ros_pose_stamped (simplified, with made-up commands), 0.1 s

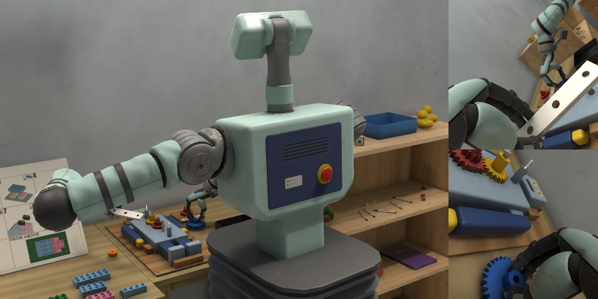R 499 -44 33, 3 2 -100, 86 52 3, 14, tips 12 25 104, 20 52 105, 6 51 105. L 417 272 162, 19 -37 -91, -41 81 -42, 17, tips 13 -25 104, 20 -54 105, 6 -54 105. Base. Camera -1023 862 754, 80 -54 -27, -56 -83 -2
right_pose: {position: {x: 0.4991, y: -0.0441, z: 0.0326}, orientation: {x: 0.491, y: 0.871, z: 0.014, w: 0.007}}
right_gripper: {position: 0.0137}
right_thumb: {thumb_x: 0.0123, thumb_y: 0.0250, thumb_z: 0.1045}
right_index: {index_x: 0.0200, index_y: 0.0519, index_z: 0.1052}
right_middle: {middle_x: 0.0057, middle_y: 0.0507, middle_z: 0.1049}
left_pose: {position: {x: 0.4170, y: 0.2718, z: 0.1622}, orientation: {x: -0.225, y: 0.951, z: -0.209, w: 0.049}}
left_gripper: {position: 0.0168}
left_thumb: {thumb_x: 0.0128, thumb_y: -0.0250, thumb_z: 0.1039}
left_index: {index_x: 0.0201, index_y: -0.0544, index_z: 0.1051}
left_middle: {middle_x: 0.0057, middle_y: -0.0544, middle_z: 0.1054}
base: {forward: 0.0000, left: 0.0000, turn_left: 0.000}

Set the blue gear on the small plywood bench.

right_pose: {position: {x: 0.4989, y: -0.0440, z: 0.0336}, orientation: {x: 0.494, y: 0.870, z: 0.014, w: 0.007}}
right_gripper: {position: 0.0159}
right_thumb: {thumb_x: 0.0124, thumb_y: 0.0242, thumb_z: 0.1044}
right_index: {index_x: 0.0190, index_y: 0.0544, index_z: 0.1051}
right_middle: {middle_x: 0.0057, middle_y: 0.0532, middle_z: 0.1049}
left_pose: {position: {x: 0.4169, y: 0.2718, z: 0.1622}, orientation: {x: -0.224, y: 0.951, z: -0.209, w: 0.050}}
left_gripper: {position: 0.0021}
left_thumb: {thumb_x: 0.0141, thumb_y: -0.0428, thumb_z: 0.0979}
left_index: {index_x: 0.0189, index_y: -0.0460, index_z: 0.1028}
left_middle: {middle_x: 0.0051, middle_y: -0.0449, middle_z: 0.1018}
base: {forward: 0.0002, left: 0.0000, turn_left: 0.000}
